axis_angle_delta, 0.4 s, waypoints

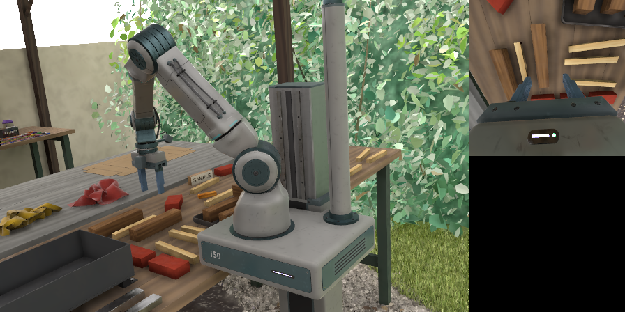R 22 -455 150, 1 0 -100, -5 100 0, 64. Base. Camera 952 686 585, -74 -63 -24, -63 77 -9

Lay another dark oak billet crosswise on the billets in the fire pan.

position: 1.9 -1.2 -0.1; rotation: -0.02 -0.07 -1.00 0.9
base: 0.0 0.0 0.0
